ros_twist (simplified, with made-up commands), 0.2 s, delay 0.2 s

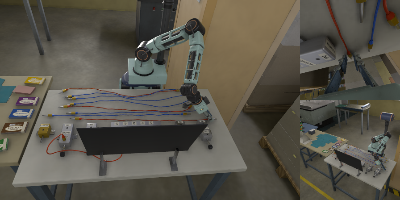R 450 369 958, -1 65 -76, -100 -1 0, 24. Base. Camera 1202 -153 1809, -72 14 -68, 11 99 9

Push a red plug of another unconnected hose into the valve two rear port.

twist: {linear: {x: 0.001, y: -0.016, z: 0.070}, angular: {x: 0.20, y: 0.02, z: 0.01}}
gripper: {position: 0.058}
cmd_vel: {linear: {x: 0.000, y: 0.000}, angular: {z: 0.00}}
